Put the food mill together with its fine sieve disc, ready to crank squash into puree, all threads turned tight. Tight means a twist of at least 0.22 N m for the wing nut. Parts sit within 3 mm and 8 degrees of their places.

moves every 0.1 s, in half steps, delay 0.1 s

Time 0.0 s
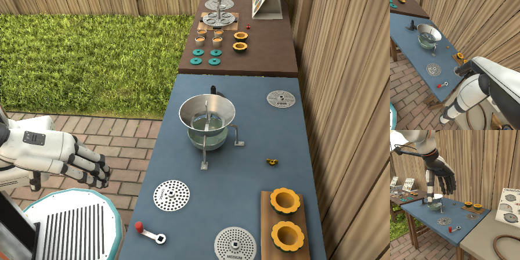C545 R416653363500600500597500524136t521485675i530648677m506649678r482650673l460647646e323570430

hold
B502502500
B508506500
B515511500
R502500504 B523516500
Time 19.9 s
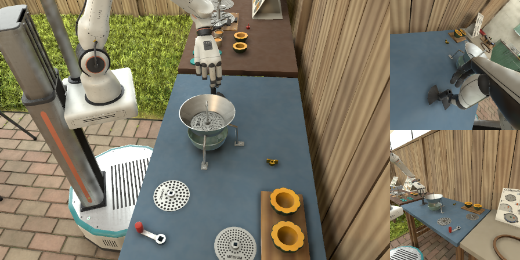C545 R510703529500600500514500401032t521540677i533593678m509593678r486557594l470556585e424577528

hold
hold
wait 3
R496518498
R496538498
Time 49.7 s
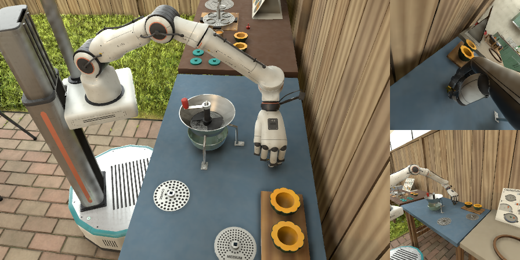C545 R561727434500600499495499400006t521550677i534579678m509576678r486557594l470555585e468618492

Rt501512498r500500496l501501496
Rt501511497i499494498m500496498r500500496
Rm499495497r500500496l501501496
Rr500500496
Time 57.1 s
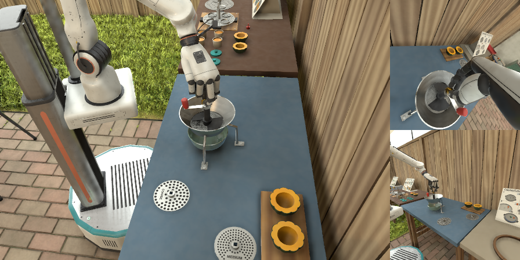C545 R502675465497600503543503410006t521552676i533578678m509581678r486561580l469560573e392570513

Rt501487500i500512500r500497509l501497508
Rt500497500
Rr500499507l501499503
Rr500500503l501500502
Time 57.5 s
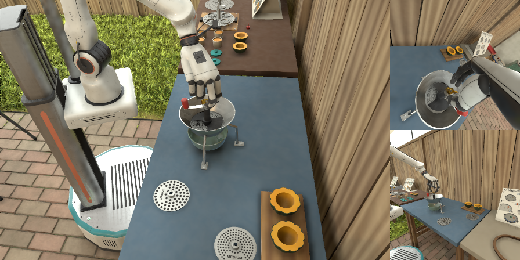C545 R502676465497600503543503410038t522535676i533594678m509595678r486557590l469556581e392570513

R506504502496500498500r500500503l501500502
R516508504494500494500
R528506499l500499501
R534502489
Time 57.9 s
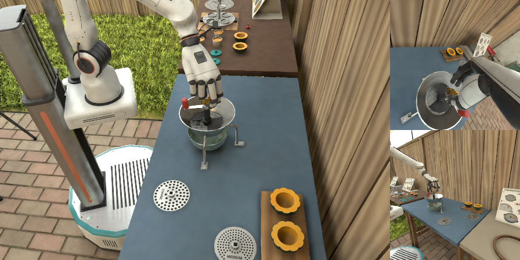C545 R504676465499600500543501410036t522537676i533595678m509595678r486557594l470556584e393570513

R533500473
R523500460
R503498454500498498500t501503500
R483498456
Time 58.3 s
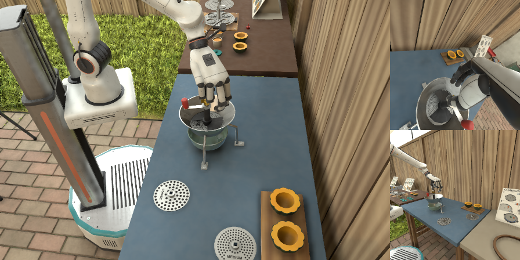C545 R511677460499600500543501410039t521535677i533595678m509595678r486557594l469555584e401570511

R465498469t499505499
R454500485
R450500507
R456500525t496499500
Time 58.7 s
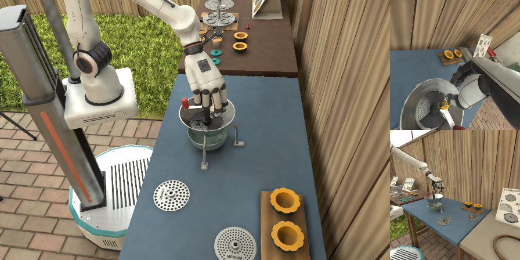C545 R505677453500600501544500410033t524541676i533595678m509595678r486557594l469555584e397570511

R475500541t496497501
R495500548500498502500t497496501
R515502544500498502500t499495501
R533500533t501495501
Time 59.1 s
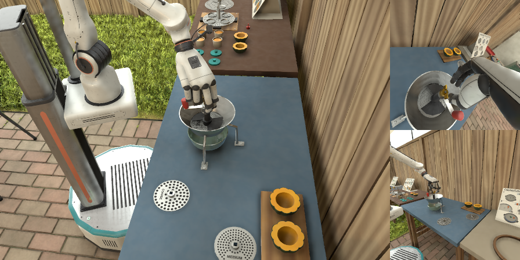C545 R499677460501600500544500410032t519541676i533595678m509595678r486557594l469555584e390570514

R544500515t502495501
R548500497t503497501
R538500475t504499500
R525500459t505502500
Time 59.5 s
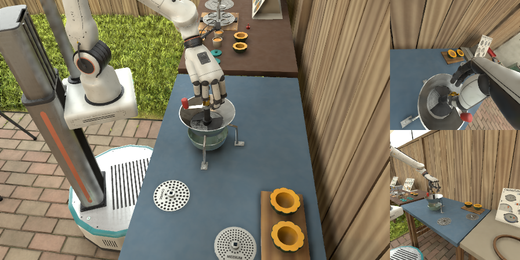C545 R507677464500600500545500410039t518534677i533595678m509595678r486557594l469555584e397570512

R503498454500498498500t504504499
R483498456t502506499
R465498469t500507499
R454500485t497506499
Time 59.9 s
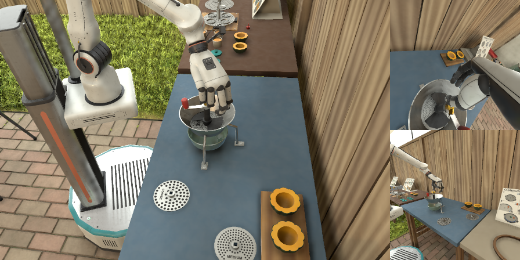C545 R510677456500600500545501411039t526534677i533595678m509595678r486557594l469555584e400570511

R450500505t496504499
R456500525t494500500
R473500541t495497501
R493500548500498500500t496495501
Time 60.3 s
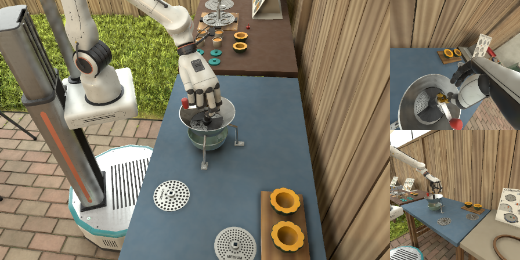C545 R501677455501600500545500411030t523543675i533595678m509595678r486557594l469555584e392570513

R517502544t498494501
R533500533t500494501
R542500515t502495501
R546500497t504497500
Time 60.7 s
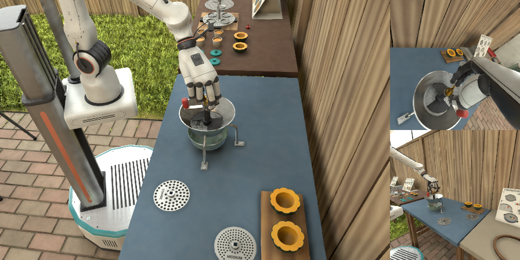C545 R503677464501600500546499411035t517538676i533595678m509595678r486557594l469555584e391570513

R540500475t505500500
R525500459500498500500t505502500
R505498454t504505500
R483498456t502506499
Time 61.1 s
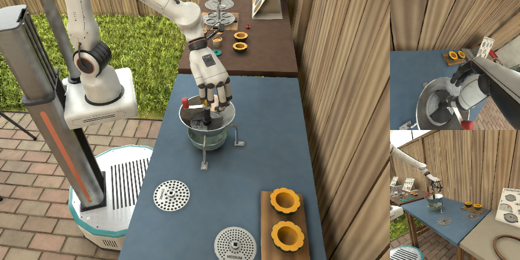C545 R511677460500600500547500412041t521532677i533595678m509595678r486557594l469555584e400570511

R465498469t500507499
R454500483t497506499
R452500505t496504499
R456500525500498500500t494500500
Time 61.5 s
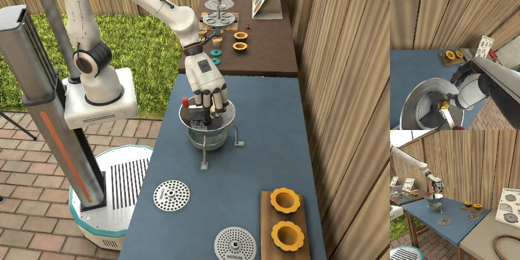C545 R506677453500600500547500412033t526540676i533595678m509595678r486557594l469555584e397570512

R473500541t495497500
R491502546t496495501
R515502544t498494501
R533500535t500494501
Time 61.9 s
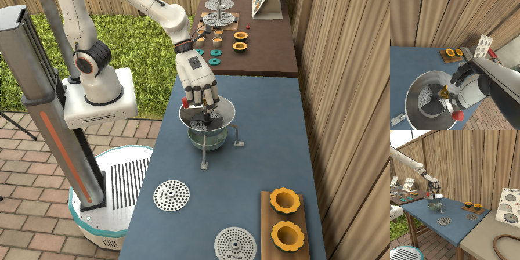C545 R500677460501600500547500412031t519542675i533595678m509595678r486557594l469555584e389570514

R544500517t502494501
R546500497t504496501
R538500475t505499501
R525500459t505502500
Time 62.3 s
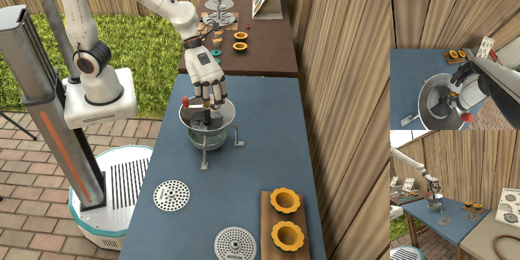C545 R508678464500600500548500412040t518534677i533595678m509595678r486557594l469555584e396570512

R505498454500498498500t504504500
R485498456t502506499
R465498467t500507499
R454500483t497506499
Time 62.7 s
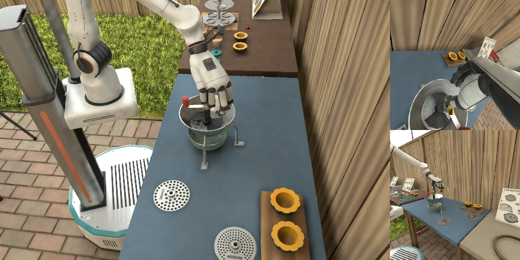C545 R510678456500600501548501412040t526534678i533595678m509595678r486557594l469555584e400570511

R450500505t495505499
R454500525498498500500t494501499
R471500541t494498500
R491502546t496495501
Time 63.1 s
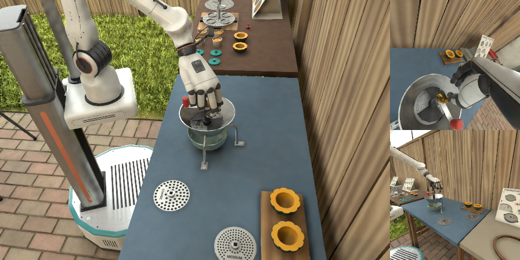C545 R501678455501600500549500413030t523544675i533595678m509595678r486557594l469555584e392570513

R515502544t499494501
R531502535t501493501
R538500519t502494501
R536500505t503496501
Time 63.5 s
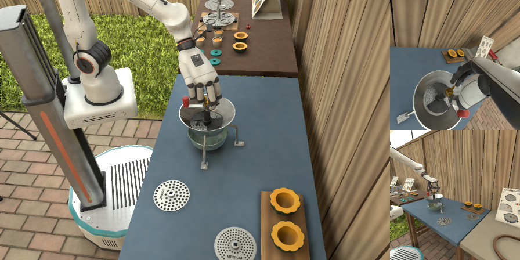C545 R503678464501600499549499413035t517539676i533595678m509595678r486557594l469555584e391570514

R530498495502498500500t504499501
R518498494t505501500
R496498500t504503500
R478498506t503505499i501498500m500497500
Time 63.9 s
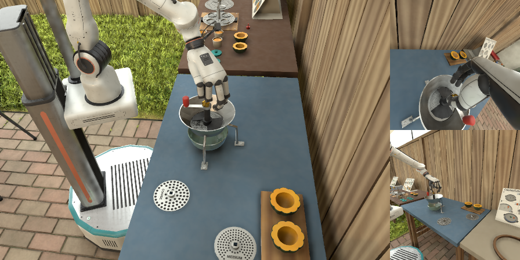C545 R509678465500600500550500413041t520532677i533595678m509595678r486557594l469555584e397570512

R466494505t500503499i501496500m500495500
R466490501i500496500m500496500
R478492500t499505499i499500499m500499499r500500499
R492498500t499502500i500499500m500499500r499500500
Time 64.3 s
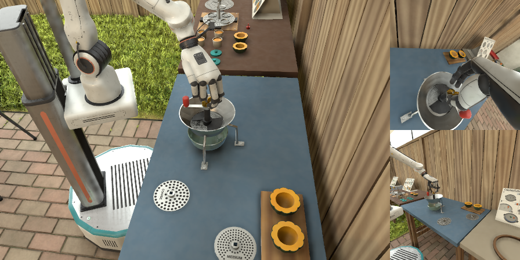C545 R503677465501600500550500413033t522537676i534591678m509591678r486557594l469555584e391570514

Rt500504500
Rt500503501
Rt500503500m500499500
Rt500509498i499496499m500496498r500501497l501501498
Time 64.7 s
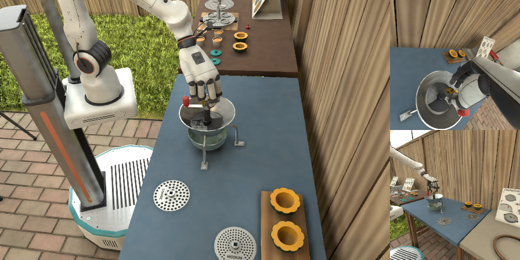C545 R502677465500600500550500413028t522541676i534591678m509590678r485557594l469555584e390570514

Rt500501500i500499500m500501500r501500500l501500500
hold
Ri500502501
Rl500500501
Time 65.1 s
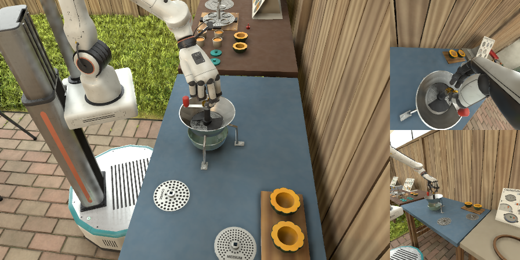C545 R502677465500600500550500413024t521544676i534589678m509590678r486557593l470555584e390570514

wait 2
Rt500505500i500494500m500495500
R500498500500502500500
R500498500498514500500t500505500i500494500m500495500
R498500500498528500500t500504500i500494500m500495500
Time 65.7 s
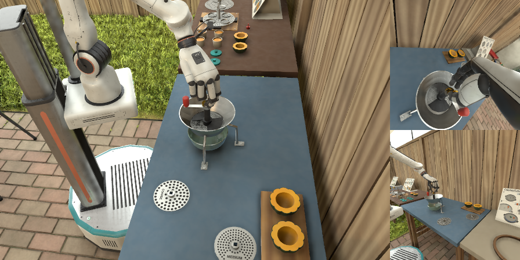C545 R502677465500600500548500412017t522547677i533585678m509586678r486557594l470555585e390570514

R498500500500534500500t500504500i500494500m500495500
R498500500500536502500t500504500i500493500m500495500
R500500500500536502500t500502500i500493500m500499500
R500502500500534502500t501506498i500497498m500496498
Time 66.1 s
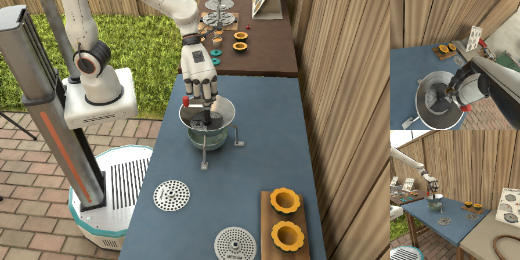C545 R502676465500600499524499403009t521550677i534578679m509583679r486557594l470555585e395570513

R498502500500524502500t502517494i498493496m499491495r499501497l500501497
R498500500500516500500t504528490i497490495m499485493r500500496l501501496
R500500500500512500500t504530489i497490496m499484493r500500496
R500498500500512500500t505525490i498489495r500500496l501501496
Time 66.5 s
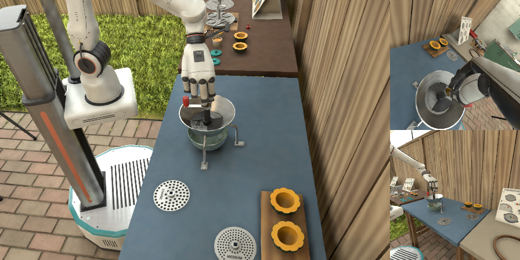C545 R502677465500600499507499400000t520556675i532573676m509580677r486557591l470556581e401570512

R500498500500512500500t506525490i498488495m498486493r500500496
R500500500500514500500m498485493r500500496l501501497
R500500500500522502500i497488495r500501496l500501497
R500500500502530502500
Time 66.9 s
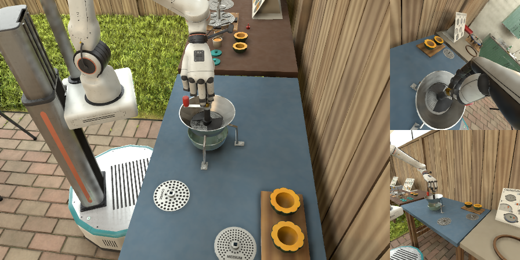C545 R501677465500600499497499400000t520557675i533572676m509579677r486557586l470557577e403570512

R500500500502534500500r499501496l500501497
R500500500500536500500
R500500500500536500500t507525490r500501497l500501497
R500500500500536500500
